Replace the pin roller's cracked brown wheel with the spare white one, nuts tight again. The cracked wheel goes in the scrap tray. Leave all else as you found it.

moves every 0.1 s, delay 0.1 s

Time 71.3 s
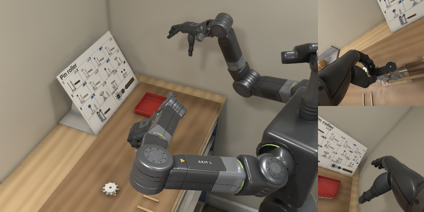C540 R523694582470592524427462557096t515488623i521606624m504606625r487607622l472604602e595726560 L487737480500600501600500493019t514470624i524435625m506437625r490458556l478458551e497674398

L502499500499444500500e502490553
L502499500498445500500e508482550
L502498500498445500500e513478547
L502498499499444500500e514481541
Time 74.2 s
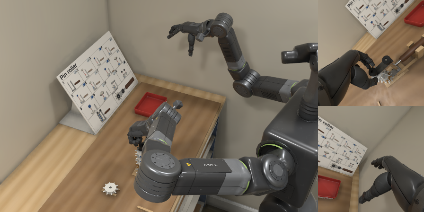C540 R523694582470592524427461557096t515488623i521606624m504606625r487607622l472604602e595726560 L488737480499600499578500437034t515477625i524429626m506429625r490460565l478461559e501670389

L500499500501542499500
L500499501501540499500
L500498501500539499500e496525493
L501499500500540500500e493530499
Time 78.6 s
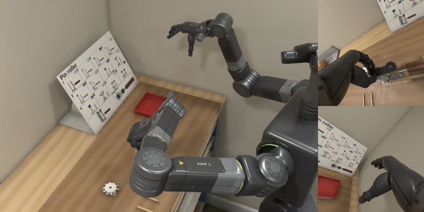C540 R523694582470592524427462557096t515488623i521606624m504606625r487607622l472604602e595726560 L487737480500600501600500493019t515470624i523435625m506436624r490458556l478459551e497677398

L501498500499444500500e504482554
L501499499499444500500e510476550
L501498499499444500500e513476546
L501498499499444500500e513483539
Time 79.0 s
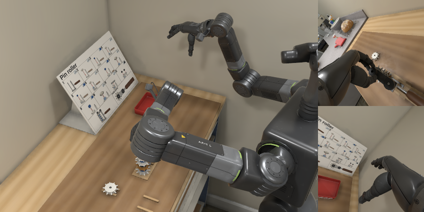C540 R523694583470592524427461557096t515488623i521606624m504606625r487607622l472604602e595726560 L487737480499600501575500566019t515470624i523435625m506436624r490458556l478459551e498669419

L501498498499447500500e512488533
L500498498500454500500e509493524
L500498498500464500500e509492518
L500498498500480499500
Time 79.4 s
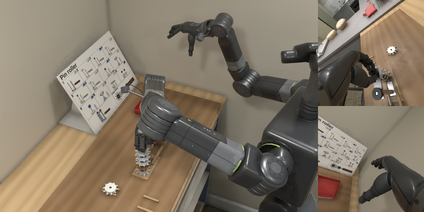C540 R523694583470592524427462557096t515488623i521606624m504606625r487607622l472604602e595726560 L487737480499600500516500599019t515470624i523435625m506436624r490458556l478459551e502664433

hold
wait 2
Lt502490498i500505499m500503499
L501498499500501500500t500498500i500501500m500501500
L501498499500502500500t500501500i500499500m500499500
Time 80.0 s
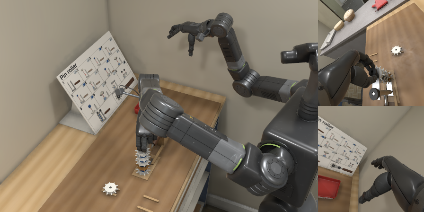C540 R523694583470592524427462557096t515488623i521606624m504606625r487607622l472604602e595726560 L487737480500600499504501600020t515470624i523435625m506436624r490458556l478459551e503663435

L501499499500504500500t500501500i499498500m500498500
L501499499500515500500t500501500i500498500m500498500
L501499499500529500500t500502500i500497500m500497500e502491492
L501499499500542500500t500504500i500497500m500496500
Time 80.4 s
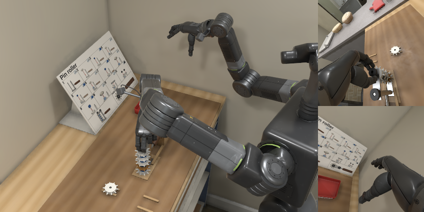C540 R523694583470592524427462557096t515488623i521606624m504606625r487607622l472604602e595726560 L487737480500600499513501599024t515473625i523433625m506434625r490458556l478459551e504662434

L501499499500550500500m500497500
L501499499500554500500r500501502l500501502e499490471
L501499499500555500500m500499500r500500504e493500461
L501499499500555500500i500499500r500501503l501502505
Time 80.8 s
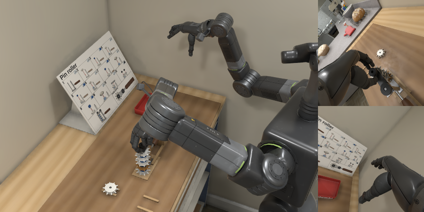C540 R523694583470592524427462557096t515488623i521606624m504606625r487607622l472604602e595726560 L487737480500600500571501570031t514476625i523430625m506431625r490458557l478459552e504658426

L501499499500554499500m501499501r500501506e488520447
L501499500500554500500l500500502
L500500499500554500500r500501504l500500502
L501499499500555500500m500499500r500500502l500500502
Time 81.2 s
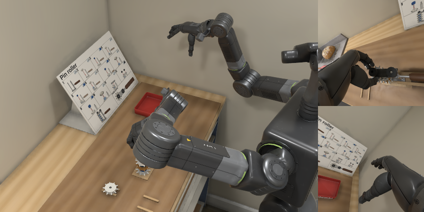C540 R523694582470592524427462557096t515488623i521606624m504606625r487607622l472604602e595726560 L487737480500600499600500500032t514477625i523430625m506430625r490460563l479461556e500664406

L501498499501554500500r500500502l501501503e506521447
L501498499501550500500l500500502
L500499500501545500500
L500499500500542499500l500500501
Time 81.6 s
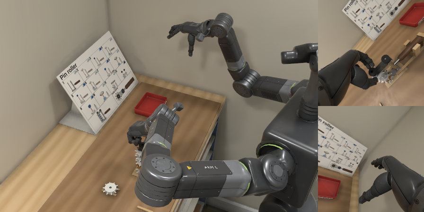C540 R523694582470592524427462557096t515488623i521606624m504606625r487607622l472604602e595726560 L487737479499600499573500431033t514477625i523429625m506429626r490460566l479461559e502672385

L500499500500540499500
L500498501501539499500e497522493
L500499500501541500500e494526499
L501500499500543500500
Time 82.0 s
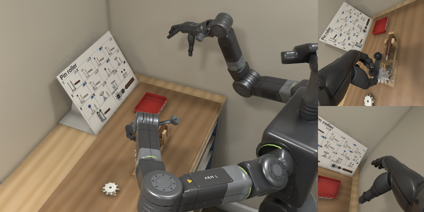C540 R523694582470592524427462557096t515488623i521606624m504606625r487607622l472604602e595726560 L487737480500600500524500403033t514477625i523429625m506429626r490460566l478461560e502678379

L501499500500545500500
L501498501500549500500
L502499501500553500500
L502499501500555500500
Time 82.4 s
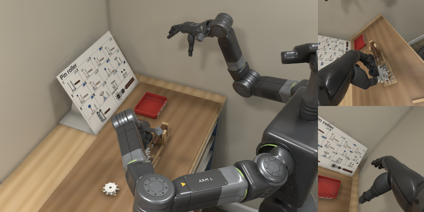C540 R523694582470592524427461557096t515488623i521606624m504606625r487607622l472604602e595726560 L487737479500600499462499408033t514477625i523429625m506429626r490460566l478461560e498685385

L502499500500556500500e489503549
L502499500500556500500
L501499500499553500500e495499552
L501499500499547501500
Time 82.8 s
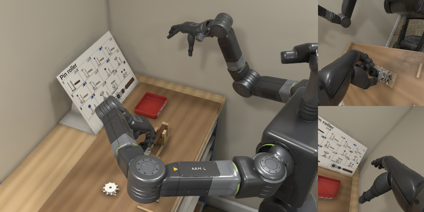C540 R523694582470592524427462557096t515488623i521606624m504606625r487607622l472604602e595726560 L487737479500600501408500461033t514477625i523429625m506429626r490460566l478461560e494687403

L501499500499537501500
L501499500499522501500
L501499499
hold
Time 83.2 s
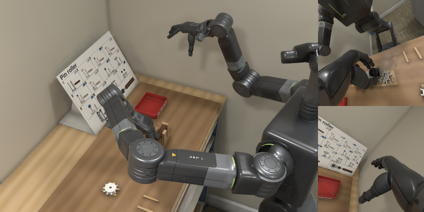C540 R523694583470592524427462557096t515488623i521606624m504606625r487607622l472604602e595726560 L487737480500600500401500512033t514477625i523429625m506429626r490460566l478461560e493688417

hold
Lt501498500m500501500
Lt501494500i501506500m500507500
L501498500500499500500i501511500m500512500
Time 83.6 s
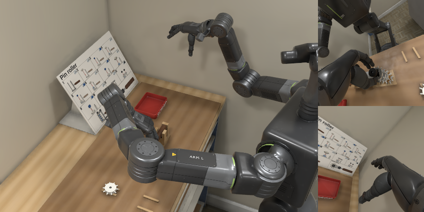C540 R523694582470592524427461557096t515488623i521606624m504606625r487607622l472604602e595726560 L487737479500600500401500513032t515476625i523429625m506429626r490460566l478461560e493688417

L501498500500498500500t500495500m500506500
L501498500500496500500t500500499i500506500m500503500
L501499500500486501500t500493498i499501499m500502498e499497490
L501499499500473501500t501488496i498503498m500505497r500500497l501500497
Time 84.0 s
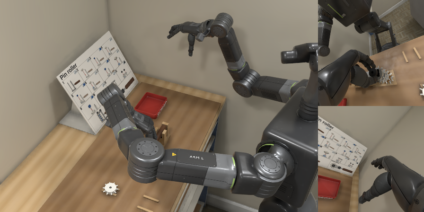C540 R523694582470592524427462557096t515488623i521606624m504606625r487607622l472604602e595726560 L487737480500600500401500511022t515473625i525437626m506436626r490460566l478461560e493688417

L501499499501460500500t502486497
L501498499501451500500t502488497i499505498m500505498r500500497e503500456
L501498499501448500500t502487497i499507498m500506498r500500497l501499497
L501498500501447500500t502486497i499508498m499507498r500500497e509495454
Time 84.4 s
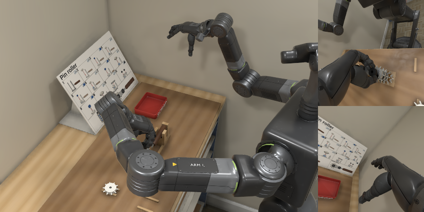C540 R523694582470592524427462557096t515488623i521606624m504606625r487607622l472604602e595726560 L487737480499600499408499461020t515471624i524435625m506436625r490460563l479461557e494687404

L501498500501447500500t503485496m499508497
L501498500501448500500i498508498r500500497l500500498
L501498500501451500500m500508497l500500498e513490467
L502499500501456500500i498509497r500499497l500500498
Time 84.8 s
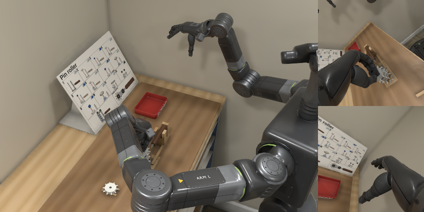C540 R523694582470592524427462557096t515488623i521606624m504606625r487607622l472604602e595726560 L487737479500600499459499409020t515470624i524436625m506436625r490460560l479460554e498686386

L502499500500458501500
L502499500500459500500l500499499e506488492
L501499500500459500500
L501498500500458500500r499499499l500499499e499494505
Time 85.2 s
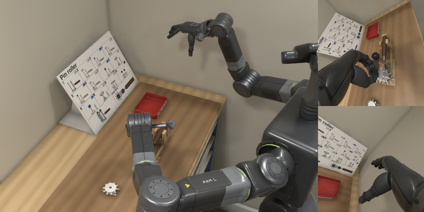C540 R523694582470592524427462557096t515488623i521606624m504606625r487607622l472604602e595726560 L487737479500600500518500402019t515471624i524436625m506437625r490459557l479460552e502681379

L501498500500457501500
L501499500500454501500
L501499501500451500500t501485496r500498499l500499499
L501499501501448500500e491484543
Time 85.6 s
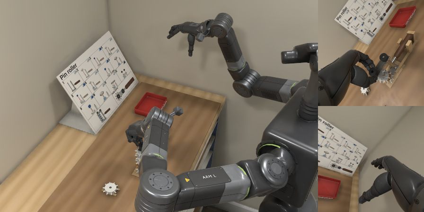C540 R523694582470592524427462557096t515488623i521606624m504606625r487607622l472604602e595726560 L487737479500600499571500430019t516471624i524435625m506437625r490458557l478459551e500678384

L501499501500447501500
L501498500500451501500e496483550
L502499500500458500500
L501498500500471500500
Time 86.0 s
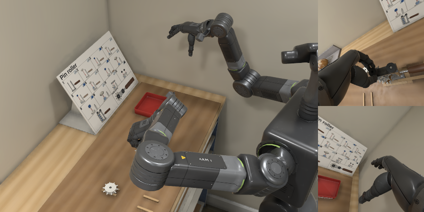C540 R523694582470592524427462557096t515488623i521606624m504606625r487607622l472604602e595726560 L487737480499600500600501494020t516471624i524436625m506437625r490457556l478458551e497672402

L501498500499485500500
L501497499
Lt500485496m500506498
L501498500
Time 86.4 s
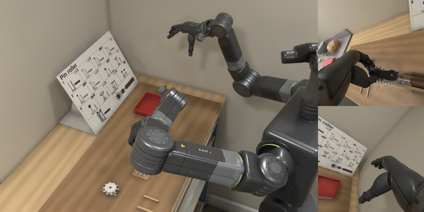C540 R523694583470592524427462557096t515488623i521606624m504606625r487607622l472604602e595726560 L487736480499600500598501521020t516471624i524436625m506437625r490457556l478458551e497670410

L501498500
hold
hold
hold
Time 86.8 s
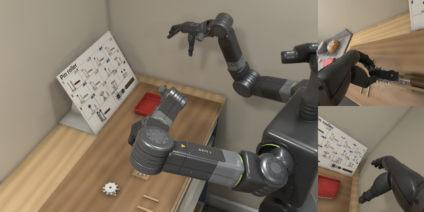C540 R523694583470592524427462557096t515488623i521606624m504606625r487607622l472604602e595726560 L487736480499600499598501521020t515471624i524436625m506437625r490457556l478458551e497670410

L501491500t501483495m500508497
L501483501t501482494i499509497
L499479505500501500500
L497482512
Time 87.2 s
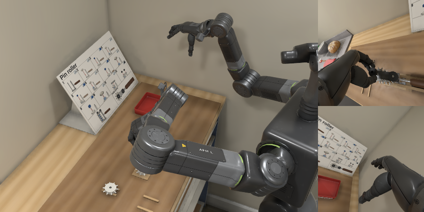C540 R523694582470592524427462557096t515488623i521606624m504606625r487607622l472604602e595726560 L487732480499600500598501521019t515471624i524436625m506437625r490457556l478458551e498669409

L492490525500501500500
L488497538500501500500e502497533
L485502545500502500500
L484502549
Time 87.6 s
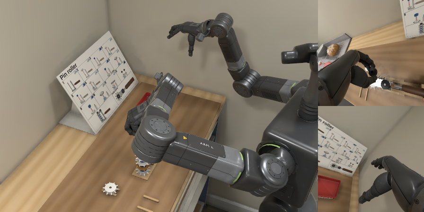C540 R523694582470592524427462557096t515488623i521606624m504606625r487607622l472604602e595726560 L483729491500600499598500519019t515470624i524436625m506437625r490457556l478458551e498667417

L483502551501502500500
L483503551
L483506549501502501500e511511547
L485511546501502501500e513513545
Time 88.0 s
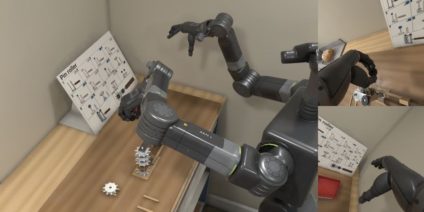C540 R523694583470592524427462557096t515488623i521606624m504606625r487607622l472604602e595726560 L475730512501600499599500517019t515470624i524436625m506437625r490457556l478458551e500670435

L487522538501502501500
L490535528501502501500
L494546515500502501500
L498551504500502501500
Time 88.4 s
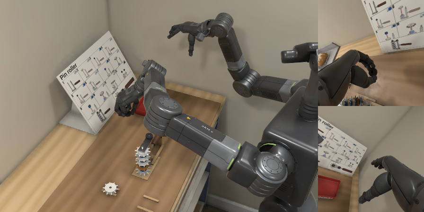C540 R523694583470592524427462557096t515488623i521606624m504606625r487607622l472604602e595726560 L470741527500600499599500514019t515470624i524436625m506437625r490457556l478458551e505678451

L500553499501502501500t503483494e498527505
L500550498501502500500e499526504
L501541499e501522505
L501530499e501519503
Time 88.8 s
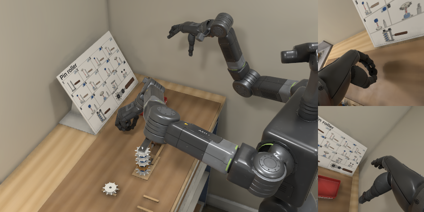C540 R523694583470592524427461557096t515488623i521606624m504606625r487607622l472604602e595726560 L470762527500600499599500511019t515470624i524436625m506437625r490457556l478458551e504689454

L501519499501501501500e501511504
L500511499
L500505499
hold
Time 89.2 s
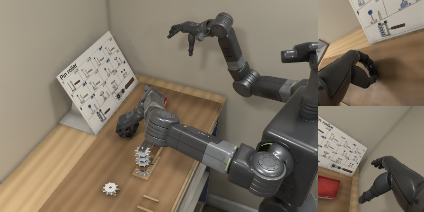C540 R523694583470592524427461557096t515488623i521606624m504606625r487607622l472604602e595726560 L470770527499600500599501511019t516470624i524436625m506437625r490457556l478458551e504694456

hold
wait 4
L500498498
hold
hold
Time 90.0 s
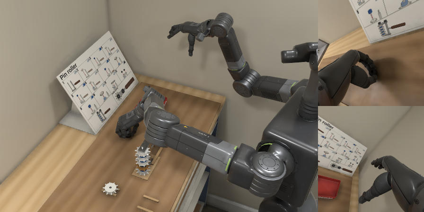C540 R523694583470592524427462557096t515488623i521606624m504606625r487607622l472604602e595726560 L469770527499600500599501511019t516470624i524436625m506437625r490457556l478458551e504694455

L501499499t501483495i498510497m500509496
hold
Lt500491498i499505499m500505498
Lt500499500i501500500m499500500
Lt500501500i500499500m500499500
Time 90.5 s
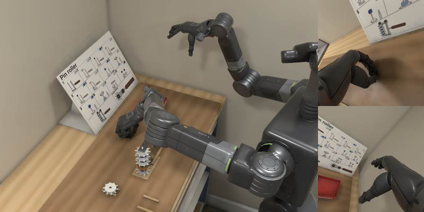C540 R523694583470592524427462557096t515488623i521606624m504606625r487607622l472604602e595726560 L469770527499600500599501511020t515471624i524436625m507437625r490457556l478458551e504694455

Li500498500m500498500
Lt500501500i500498500m500498500
Lt500502500i500497500m500497500
Lt500509500i500492500m500490500r500502504l500502503
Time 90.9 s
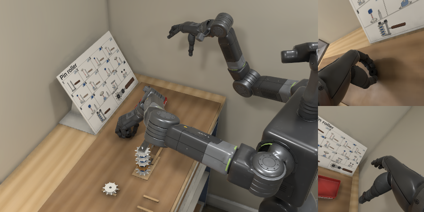C540 R523694583470592524427462557096t515488623i521606624m504606625r487607622l472604602e595726560 L469770527499600500599501511024t515473624i524434625m506435625r490457556l478458551e504694455

Lt500507500m500491500r500501503
Li499495500m500494500r500502507l501502506
Lt500502500r500500504l500500504
Lr500500504l501500503
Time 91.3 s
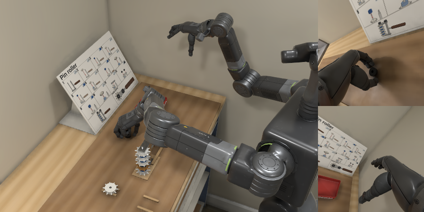C540 R523694583470592524427462557096t515488623i521606624m504606625r487607622l472604602e595726560 L469770527499600500599501511039t515480624i524426625m506426626r490458560l478460554e504694455

Lr500500502l500500502
Lr500500502
Ll500500502
L501494499500502500500r500500502
L501485499500506500500r500501501
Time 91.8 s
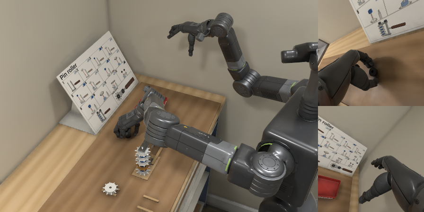C540 R523694583470592524427462557096t515488623i521606624m504606625r487607622l472604602e595726560 L469770527499600500599501510040t515481624i523426625m506426626r490459564l478460558e504694455

L500473499500511500500r500501501l501501501
L501464499500515500500r500501501
L501460499500517500500
Re500501500 L501458499500518500500e494476480
